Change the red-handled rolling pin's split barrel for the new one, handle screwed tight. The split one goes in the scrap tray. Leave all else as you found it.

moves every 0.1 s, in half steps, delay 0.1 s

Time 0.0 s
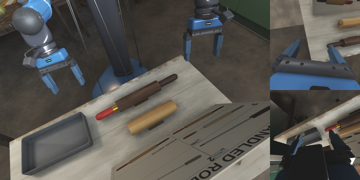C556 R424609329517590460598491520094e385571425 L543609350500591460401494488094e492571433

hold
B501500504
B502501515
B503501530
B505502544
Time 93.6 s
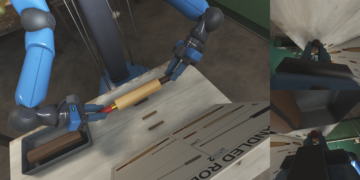C556 R453625310565568534454500589025e409566368 L515625343441569459546487412025e510568435

R501508504 L498506501
R500514506 L499514503
R500516504 L499516503
R501516504 L498514501
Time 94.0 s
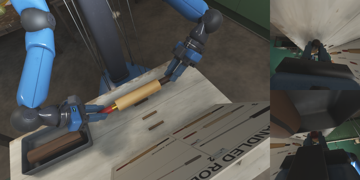C556 R453627311565568534454499589025e409566368 L515627343441569459546487412025e510568434

R501512502 L500510500
R501508502503500501523 L499506498496500501523
R501504502 L497502499
L498500501
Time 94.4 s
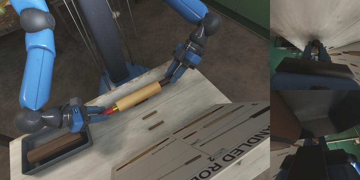C556 R453630311565568534454499589025e409566367 L515630343440569458546487412025e511568434

hold
hold
L501500502500500500500
L500500500
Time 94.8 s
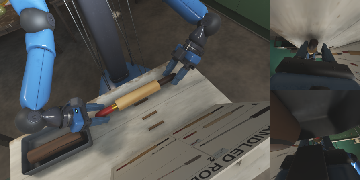C556 R453630311565568535454498589048e410566367 L515630343440568458546486412048e511568434

L500500500
hold
hold
hold
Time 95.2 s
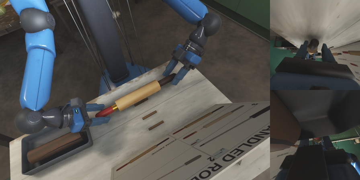C556 R453630311565568535454498589048e410566367 L515630343440568458546486412048e511568434

hold
L499500503
hold
L501500502
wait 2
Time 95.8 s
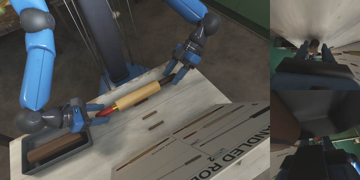C556 R453630311565568535454498589048e410566367 L515630344440568458546486412048e511568434

R498478501 L500478500
R496456501497500499509 L501456502499500498509
R487442501494500496500 L509442512494500496500
R475436501489500494523 L515434522487500494523
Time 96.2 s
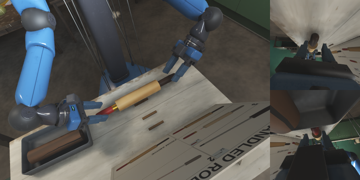C556 R452622311565568533454501589048e409567370 L516622345441568457546484413049e509569437

R461436500484500491500 L523436532483500494500
R455440501483498490532 L527440536482500492516
R459448499483498490500 L524448533481500490500
R467462498486500493500 L519460525486500493500
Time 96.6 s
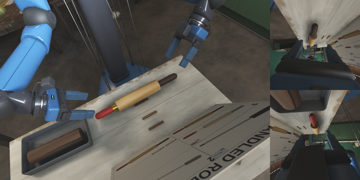C556 R443609311570567525454516587080e406568376 L521609352446566447544469416080e505570446

R482480498 L511478513492502497500
R496494500
R501498497500500500500 L502500499
hold
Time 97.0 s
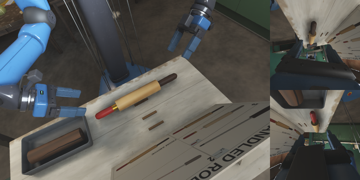C556 R441606310571567523454519587080e406569377 L523606354447565446543465417080e504570448

R500500500
hold
hold
hold
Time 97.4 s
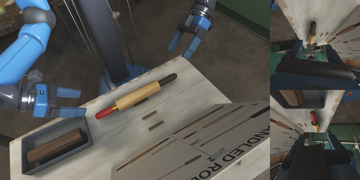C556 R441606310571567523454519587080e406569377 L523606354447565446543465417080e504570448

hold
hold
hold
hold
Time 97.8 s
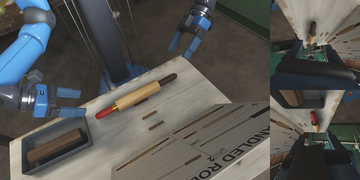C556 R441606310571567523454519587080e406569377 L523606354447565446543465417080e504570448

hold
hold
hold
hold
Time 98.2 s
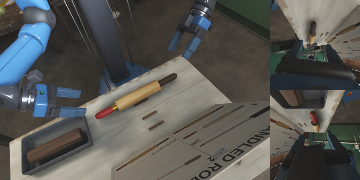C556 R441606310571567523454519587080e406569377 L523606354447565446543465417080e504570448

done
